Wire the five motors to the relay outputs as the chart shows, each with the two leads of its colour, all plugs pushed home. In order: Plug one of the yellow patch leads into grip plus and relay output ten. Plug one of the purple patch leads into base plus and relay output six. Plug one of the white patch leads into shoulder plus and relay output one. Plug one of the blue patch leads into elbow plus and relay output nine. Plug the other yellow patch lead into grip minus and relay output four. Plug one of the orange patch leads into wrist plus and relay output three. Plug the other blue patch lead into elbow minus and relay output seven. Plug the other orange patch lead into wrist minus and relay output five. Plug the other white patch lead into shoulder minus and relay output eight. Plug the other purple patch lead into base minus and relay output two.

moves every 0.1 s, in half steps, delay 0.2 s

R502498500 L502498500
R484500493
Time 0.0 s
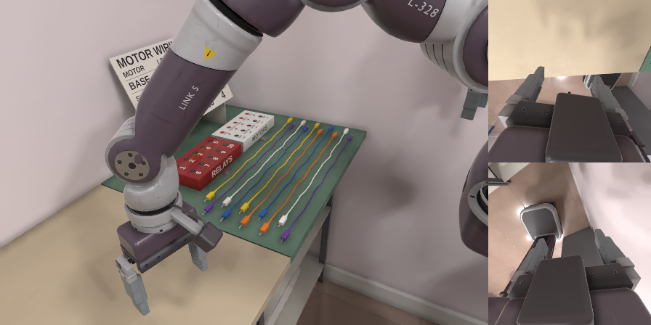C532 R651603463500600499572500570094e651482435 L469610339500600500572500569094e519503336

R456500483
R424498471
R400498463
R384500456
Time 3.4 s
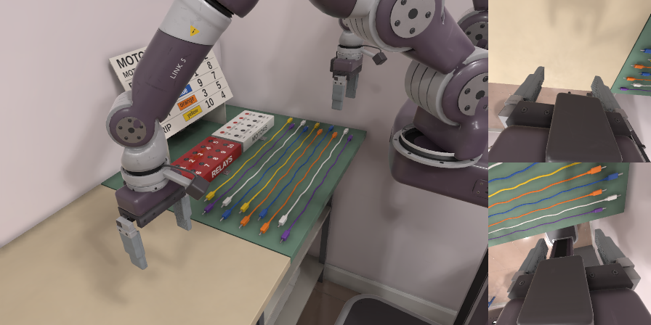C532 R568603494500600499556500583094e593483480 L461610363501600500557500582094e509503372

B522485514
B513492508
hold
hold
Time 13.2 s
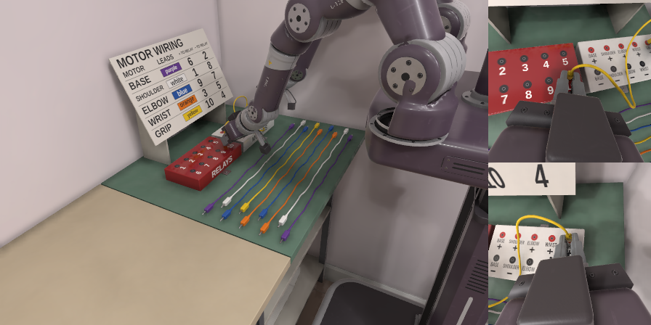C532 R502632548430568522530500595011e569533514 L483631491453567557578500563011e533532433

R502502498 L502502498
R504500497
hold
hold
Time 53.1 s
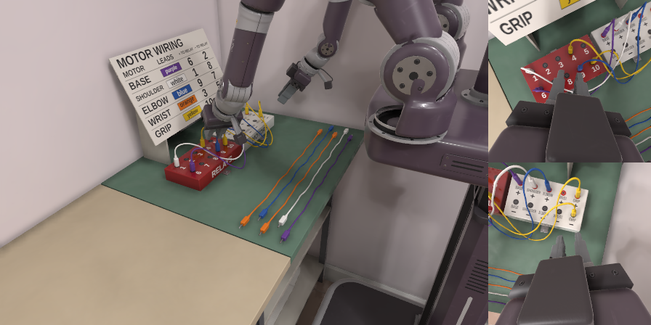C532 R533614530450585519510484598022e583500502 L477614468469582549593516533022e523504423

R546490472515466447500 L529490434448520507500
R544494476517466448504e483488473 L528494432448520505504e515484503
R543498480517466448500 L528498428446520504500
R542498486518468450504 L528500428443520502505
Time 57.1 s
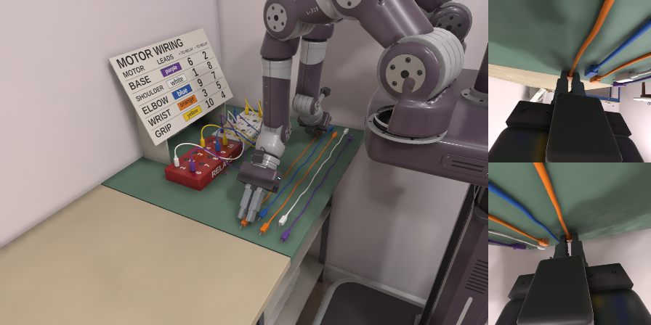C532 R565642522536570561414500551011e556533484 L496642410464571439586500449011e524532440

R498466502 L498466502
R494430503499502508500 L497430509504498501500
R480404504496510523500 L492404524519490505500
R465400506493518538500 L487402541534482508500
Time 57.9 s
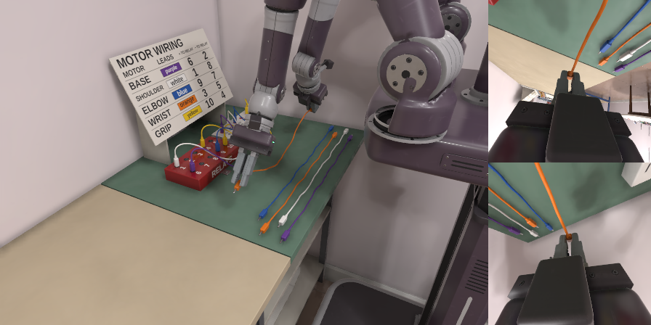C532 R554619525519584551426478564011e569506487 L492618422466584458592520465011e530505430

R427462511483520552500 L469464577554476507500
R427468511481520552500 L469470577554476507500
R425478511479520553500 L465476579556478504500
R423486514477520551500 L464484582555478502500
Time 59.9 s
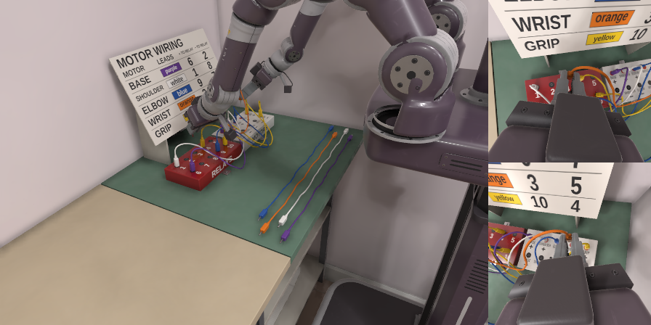C532 R497615540429569514520500598011e569516509 L460614480454569556578500563011e518515427

hold
R504498497
R504498497
hold
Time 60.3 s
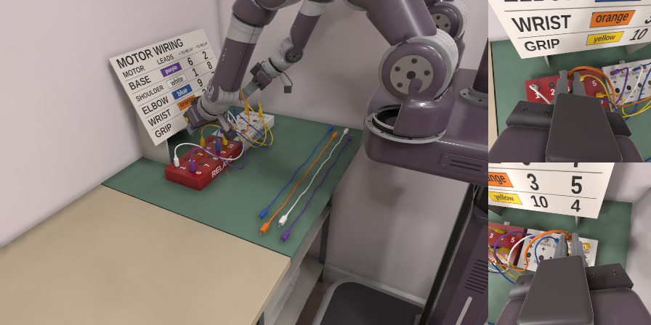C532 R497615540429569514520500598011e569516509 L460614480454569556578500563011e518515427

hold
R502530498 L502530500502500500500
R501560496 L504560497504500499500
R501564496 L504564497
R502546500 L502546498
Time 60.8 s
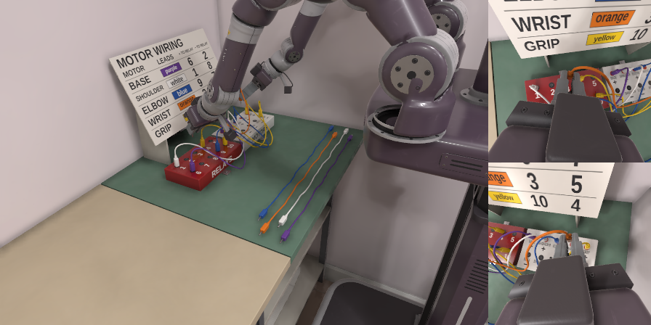C532 R497619539429570514519500598011e568521510 L461618480455569557578499563011e516521428

R504532497 L502530498
R504522497 L504520497
R502522498 L502522500
R502526500 L502526500
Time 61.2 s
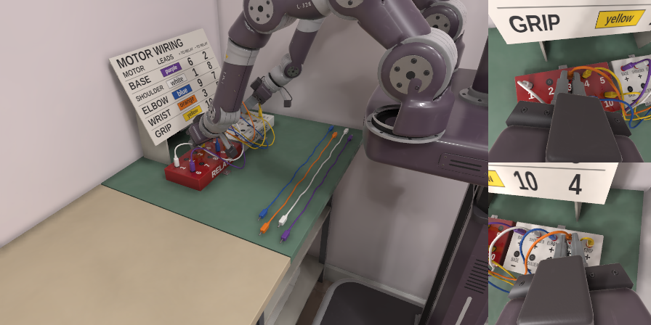C532 R497629539429569514520500598011e566528511 L460628480455568557578499563011e514527429

R500530498 L502528500
R500528498 L500526500
L500526502
L500520502
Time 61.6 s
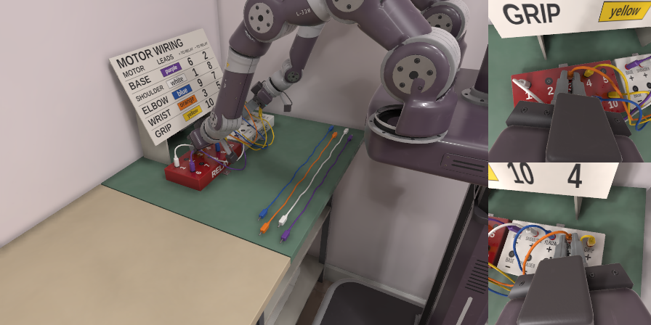C532 R497631539428568515520499598011e566531512 L460630480454567558578499563011e514531429

R500518498 L502508500
R502512498 L504502499
R502504498
L504500497
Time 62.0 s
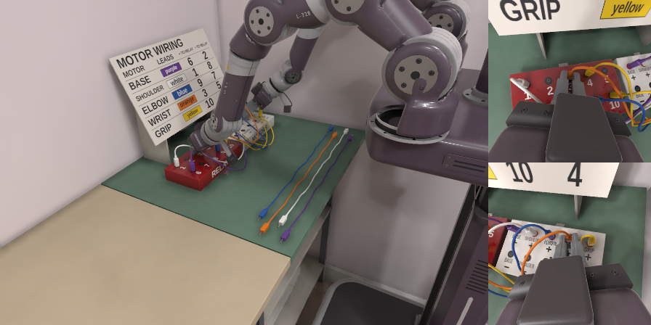C532 R497632540429569515520499598011e566531511 L460631480454567558578499563011e514531429

hold
hold
R502502498498498500511 L504500497498500498511
hold
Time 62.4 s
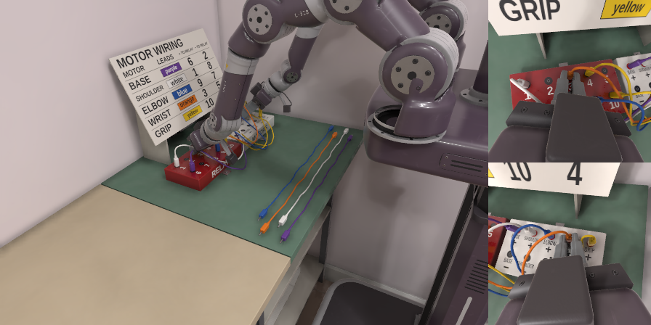C532 R497632540430570515520499598011e566531511 L460631480454568558578499563011e514530429

L502498500500500500500
hold
R518486497 L508482490
R539458493 L524456473
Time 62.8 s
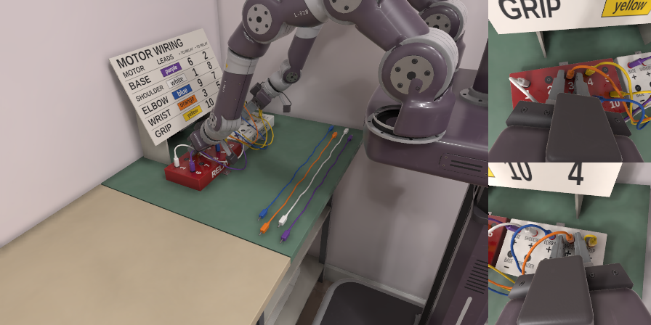C532 R497632539430570514519500598021e565531512 L460632480455568557578499563022e514530429

R566432484505496495500 L546432451492506499500
R588420472513486481500 L570422435475514498500
R595430465518478466500 L579432429459522497500
R590450468523474457500 L576452436451528497500
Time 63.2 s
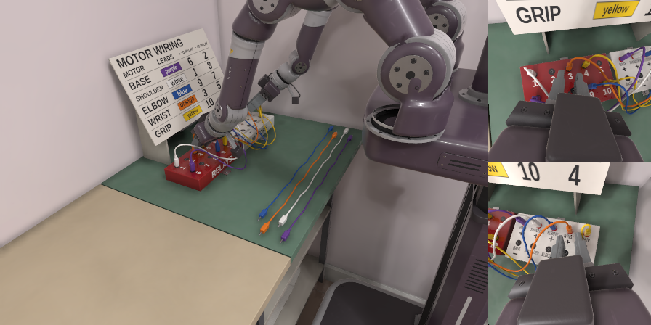C532 R508621536433573514515495599022e573516509 L469620471457573554580503560022e519515424

R579470474524472453500 L565472444446530495500
R571482479524472453500 L556482447444530494500
R570488481524472451504 L551488446444530496504
R572492485524472451500 L553492442444530496500
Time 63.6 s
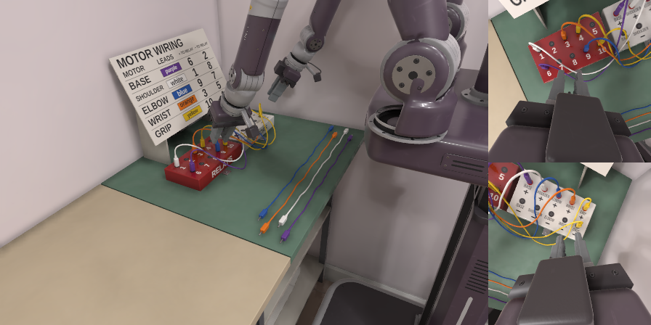C532 R525613531455588517491477597022e579501502 L483612459468589532591519538022e528500422

R573494487523472449505 L550496440444530496504
R575498489525472449500 L548500439444530496500
R574500491525472449505e497496482 L542502440444530496505e508494531
R574500495523474449500 L540500438444530496500
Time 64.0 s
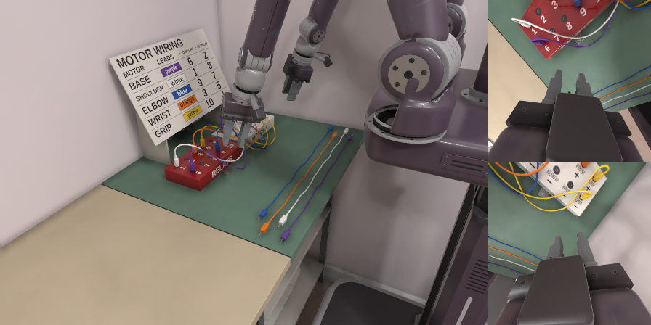C532 R540612528483595526462469587030e579496496 L492611447474597502596526508030e533494425

R576500495523474447503 L539502436444530496504
R579506496523474447500 L539508434444530496500
R579512496523474447500 L537514434447530497500
R579522496521472447500 L537522434447528497500
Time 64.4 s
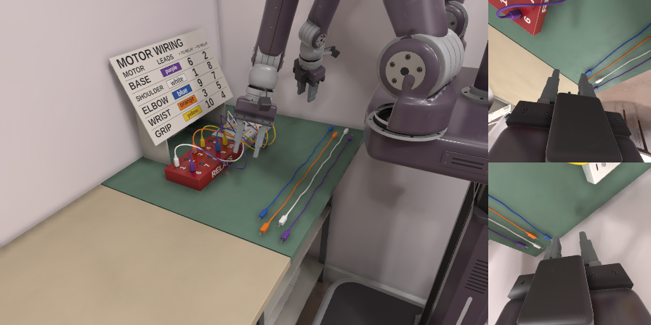C532 R556613527510591540436475573038e577497492 L500612434474592471596520478039e535495431

R577542496521472447500e436558493 L535540437447528497500e505532530
R573566497519474448500 L532564441449528497500e497594565
R554580496515480459503 L524578455459522499500
R528578499508488478500 L514576475478512500500
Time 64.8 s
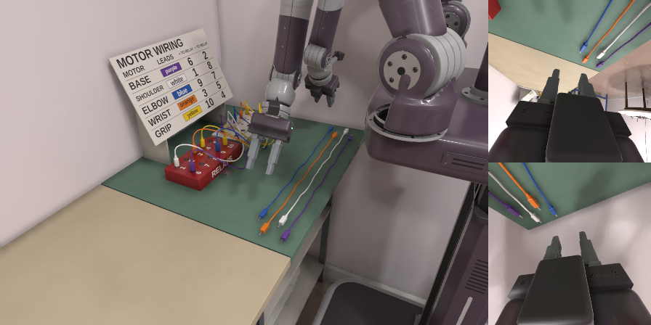C532 R571621527532577556417493556038e566509490 L507620421467577445589505454039e535508441

R512558498505494493500 L506556491492504499500
R506526497 L506526497
R503506495 L504506497
hold
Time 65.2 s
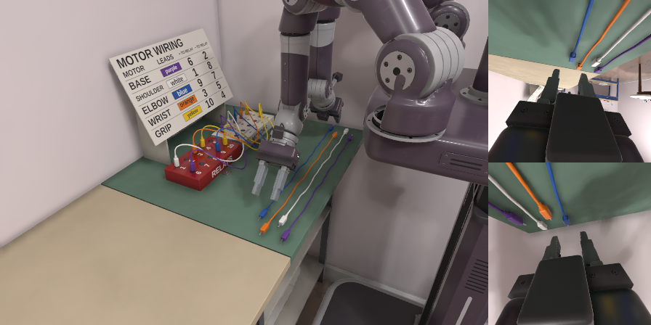C532 R575633527536570561414500551041e560523489 L509632418464571439586500449039e534523448

hold
hold
hold
hold
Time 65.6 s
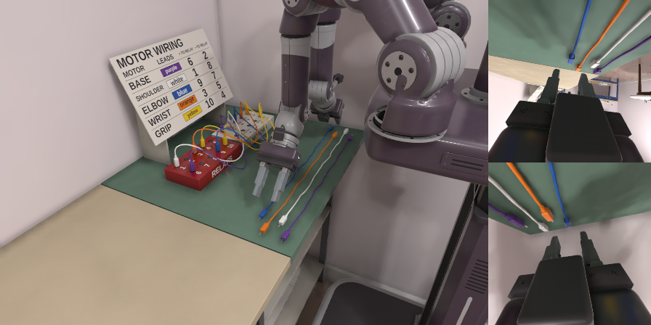C532 R575633527536571561414500551041e560523489 L509632418464571439586500449039e534522448

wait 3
R500498500
hold
hold
R502498500
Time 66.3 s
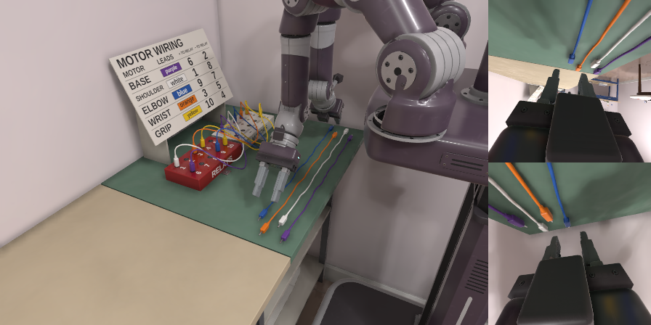C532 R575633527536571561414500551041e560523489 L509632418464571439586500449039e534522448

hold
R502500500500500500477 L502502498500500500479
R505512503 L499514494
R509524506 L496526491500502502500
R507532507500502500500 L494532491
R505532503 L497532494
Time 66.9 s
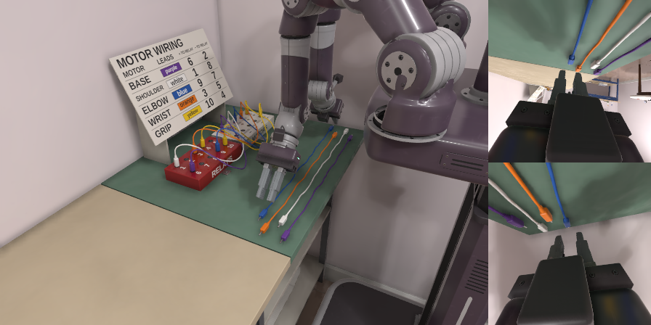C532 R576635528536571561414500551018e559526491 L508634417464571439586500449018e533525448

R502526502 L501528496
R502520500 L502520498
R502512498 L502510498
hold
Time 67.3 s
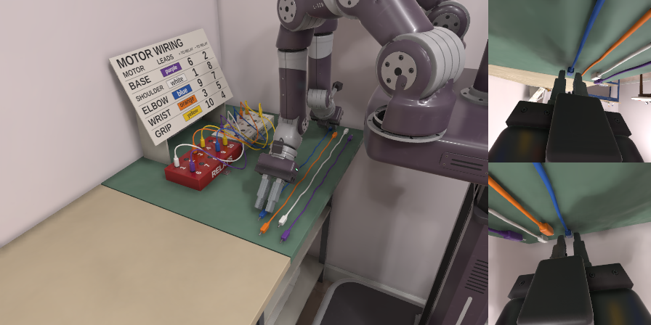C532 R576641529537571561414500552018e558532492 L508641416463571439586500449018e532531449

R502502498
R502502498498500500482 L502502500500500500482
hold
hold
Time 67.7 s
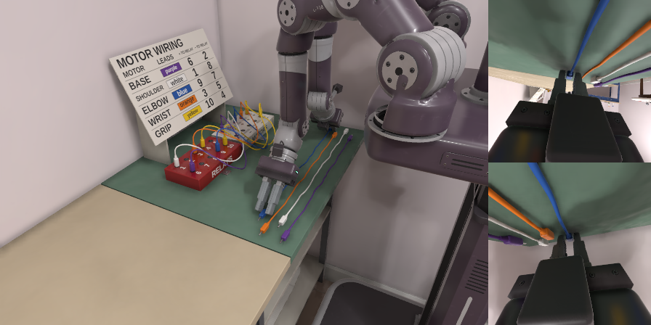C532 R576642529537570561414500552018e558532492 L508642416463571440586501449017e532532449

L498502498
hold
hold
R498466500 L498466498502500500500
R494430499499502506500 L496430503506498501500
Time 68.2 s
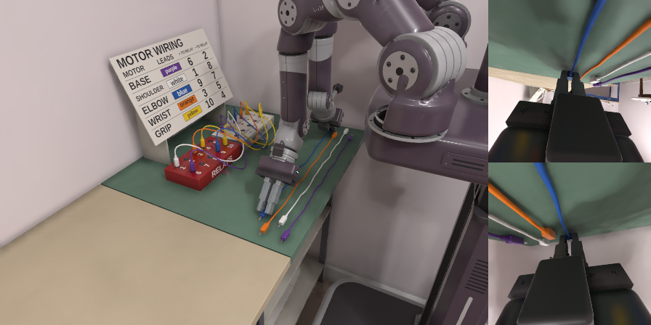C532 R577642528537571560414501552011e558532492 L508642416463571439586500449011e532532449

R480400491493510518500 L492404514518488501500
R467392484487520531500 L488394524533480502500
R452406482483526540500 L482408534543474502500
R440428482479528544500 L475428543547472504500
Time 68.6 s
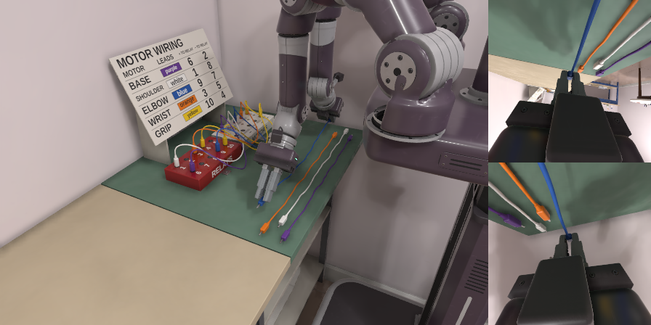C532 R573628527532576556417495555011e565511491 L506627419466576445588506453011e533511441

R430442482478528547500 L470444550549470503500
R426452483476528547500 L469456552551470503500
R424462483476530547500 L467464553551472503500
R422470485478530547500 L465470555552472505500
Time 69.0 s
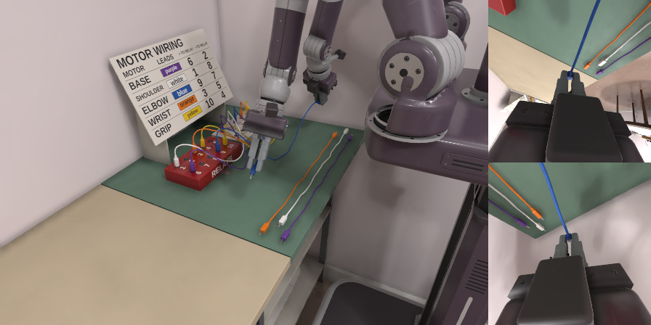C532 R560613524516590540434480572011e575495491 L501613428472591468595520476011e534495428

R421480488478528549500 L461480556554472505500
R417488490479528551500 L459488556553472503500
R415492493479528551500 L455492557553472503500
R416494495478528549500 L453494557552472505500
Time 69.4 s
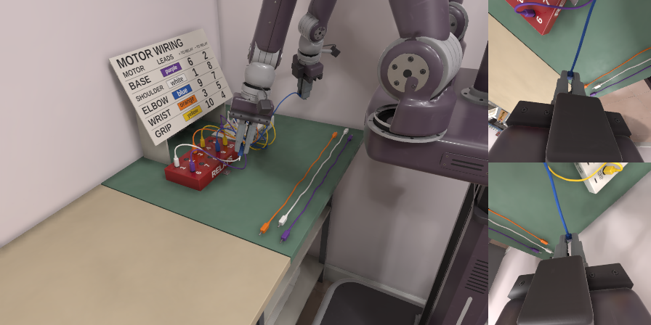C532 R544609521491597525459474587011e578491493 L493608440474596497596526505011e533491422

R416494497478528549500 L451496554552472505500
R417494501479528551500 L450496552552472505500
R419496504479528551500 L450496548552472505500
R420496506479528551500 L445496546554472505500
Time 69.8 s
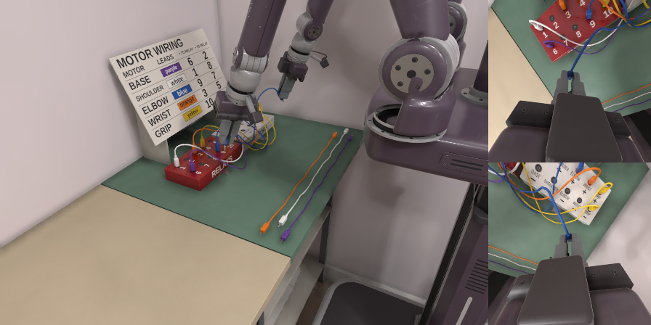C532 R526608520463592515486479597011e576494496 L483608452469591526592522534011e529495418

R423500510478528549500 L443500543554472505500
R427506513480526546500 L444508536550474505500
R449524511486518535500 L461526523535482504500
R475540507494510521500 L481542509521490502500
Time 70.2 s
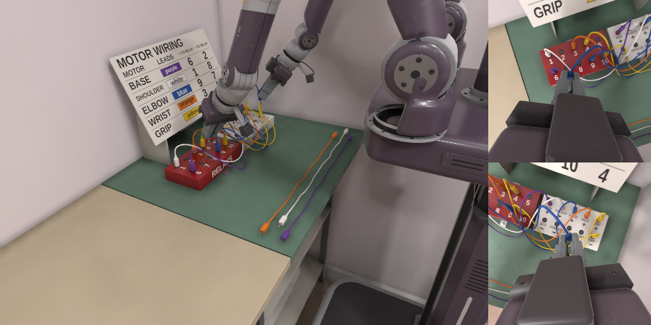C532 R509609522438577512512493599011e571502500 L471608461459576550582507557011e522503418

R492528503 L496530503
R500510500 L504512499
R504498499500502500500 L506500499500500500500
hold
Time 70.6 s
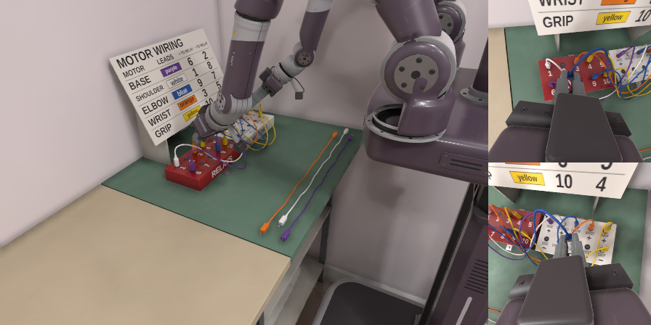C532 R504615524429569514519500598011e568510503 L467614464454568557578500563011e518510418

hold
R500532498 L502532500
R500560498 L502562502502500498500
R500564500500500502500 L500566500
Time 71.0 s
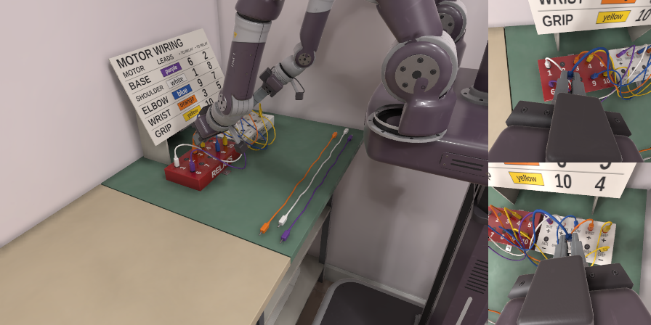C532 R504615524429569514519500598011e567512503 L467614464454568557578500563011e517512419

R500546500 L502548498
R504530497 L506532497
R504520497 L506522497
R504522497 L502520500
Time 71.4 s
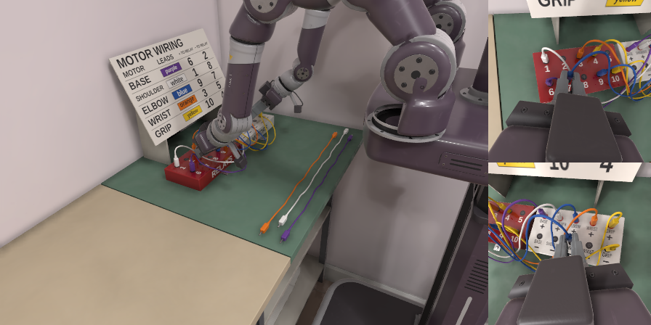C532 R503627524429569514519500598011e564521505 L467627464455569557578499563011e514522421

R500524500 L502526500
R498528500 L502530500
R498526498 L500528502
R498526498 L500526502
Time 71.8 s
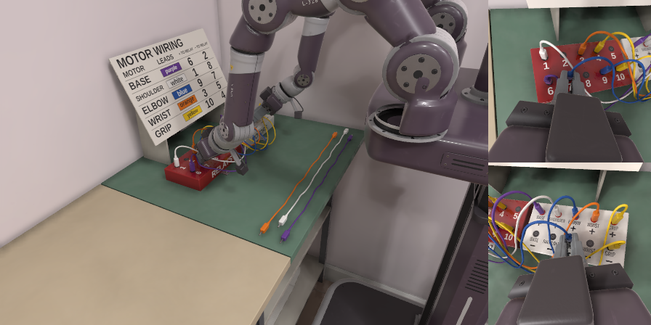C532 R504631524428568515519500598011e563525506 L467630464454567558578499563011e513526421

R498518498
R500510498 L502510500
R500504498 L504504499
R502502498 L504502499
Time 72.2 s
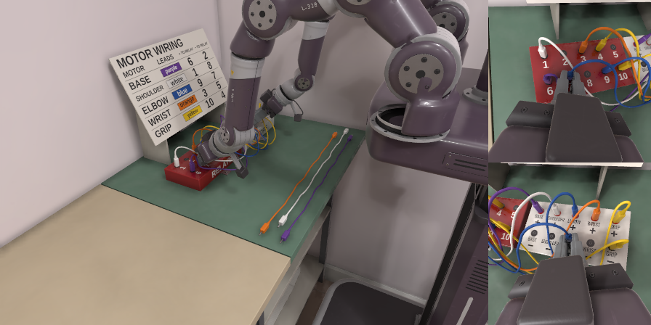C532 R504632524428567515520499598011e563526506 L467631464453567558578499563011e512527421

hold
hold
R502502498500500498511 L504502499500500498511
hold
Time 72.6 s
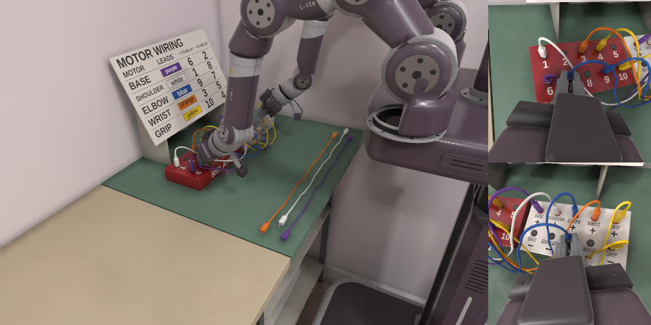C532 R504632524429569514519500598011e563526505 L467631464454568557577499563011e513526421

hold
hold
R504492499 L503494495
R524468496 L515470479
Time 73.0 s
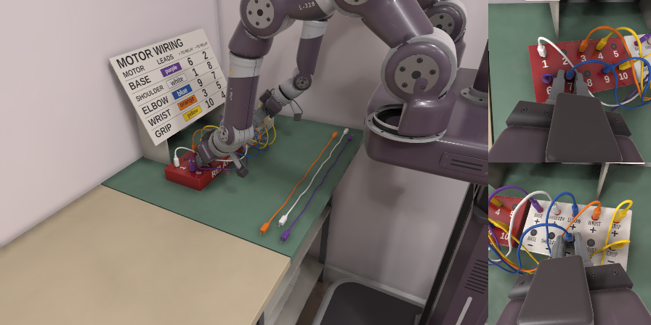C532 R504632523429569514519500598022e563525505 L467632464454568557577499563021e513526421

R549444489502498498500 L532444462496502501500
R577428476505490485500 L557428443484510499500
R596428467511482470500 L574428434467518496500
R593444465515476457500 L574444436454524492500
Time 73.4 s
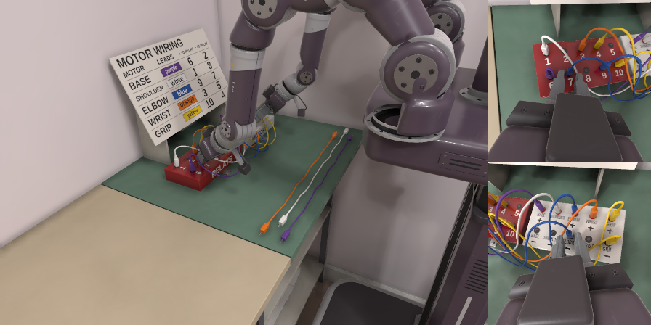C532 R510625522430570514518498598022e569514504 L471624459455570556578500562022e517514417

R582462469518472450500 L565462444448528491500
R573476475517470448500 L554476448446530491500
R569484478517470448503 L550484448446530491503
R568488482517470448500 L547490447446530493500
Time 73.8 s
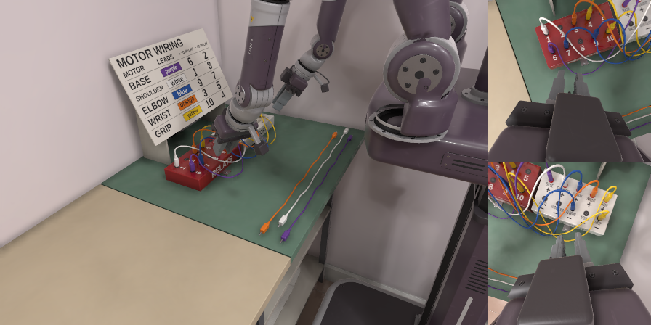C532 R528614515452587512498485599022e577497496 L486614446467587538588514545022e528497414

R570492483518468450505 L547494447446532493505
R571496487519468450500e532512462 L543496446446532493500e510490512
R568498494521470449504 L539498444446532493504
R565498499521470449500 L533500443446532495500
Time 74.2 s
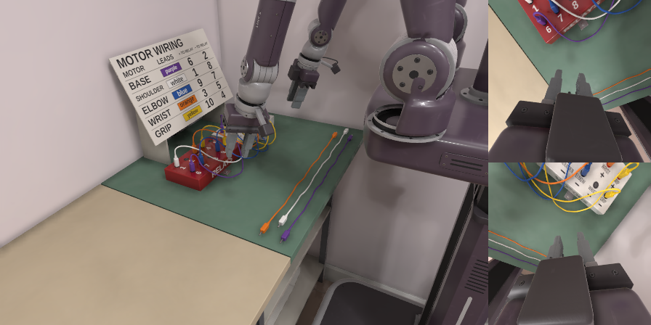C532 R542612512481597516470478593030e585496488 L495612435477597509596522517030e533492416

R563498503522468451504 L529500444447532497504
R565504503524468451500 L528504442447532497500
R565506503524468453500 L528506440447530497500
R568516504524468453500 L528516438447530499500
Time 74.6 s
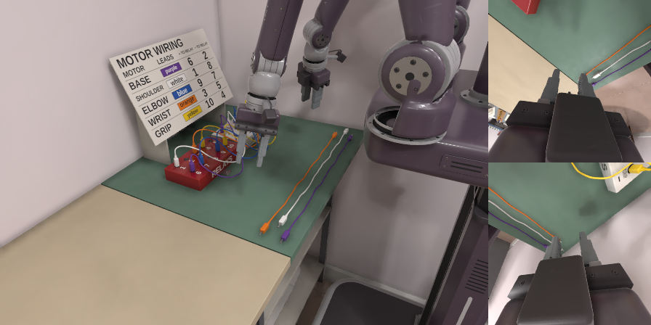C532 R555612512509595530442481579038e584498483 L501612424478595478597520487038e536494420

R566530506524470453500 L527528436447532499500
R562556507524470455500 L524552441447532501500
R554576505523472459503 L519574450452528503503
R533582504515482473500 L512580467468520502500
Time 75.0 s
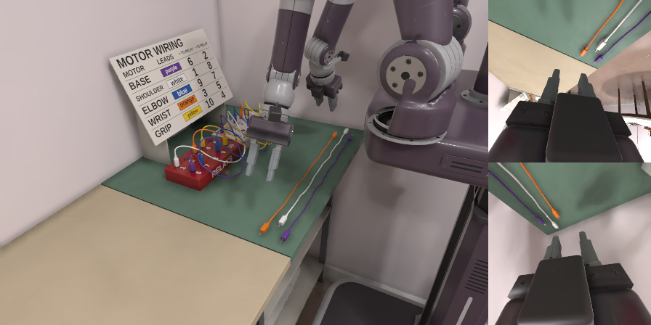C532 R569617513530582549421492561038e575508479 L506616411471582451591509460038e535505430

R514572501508492488500 L507572484486510500500
R506544499 L505544495
hold
hold
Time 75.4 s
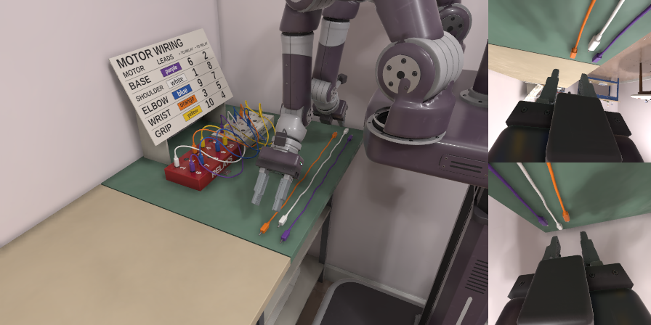C532 R575633514537570561414501552041e567524477 L508632405464571439586500449041e533523438

hold
hold
hold
hold
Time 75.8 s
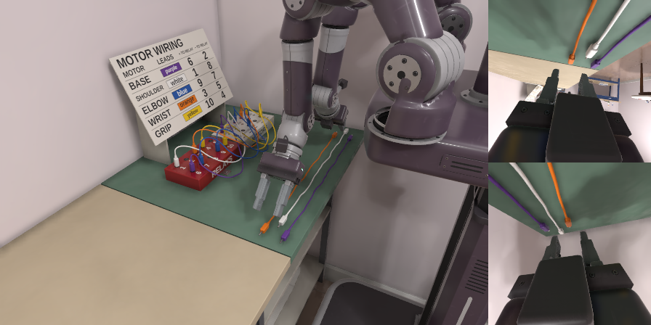C532 R575633514536571561414500551041e568524477 L509632405464571439586500449041e533523438

R505512505500500500477 L499512494500500500477
R508526511 L496526491
R508534511 L496532491
R505532507 L497530492
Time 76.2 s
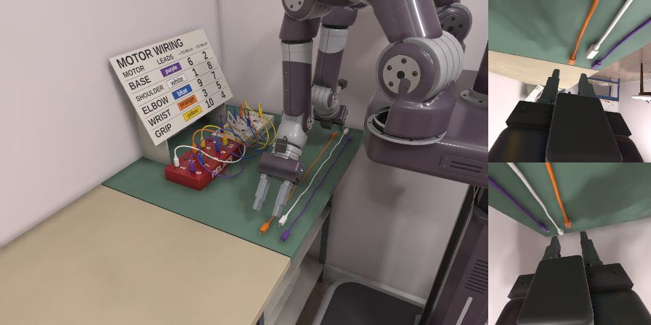C532 R576635515537571560414500551024e567527478 L508634405464571439586500449018e532525437

R502526502502498502500 L499526496
R502520500 L504522497
R502512498 L504512499
R502504500
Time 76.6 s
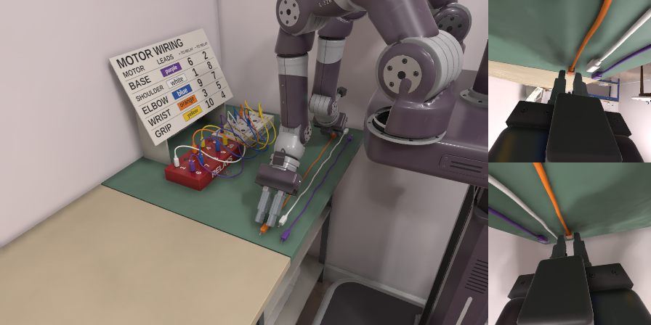C532 R576642516536570561414500551018e566533479 L507641404464571439586500449018e530531438

hold
R502504500498500500482 L500500500500500500482
hold
hold
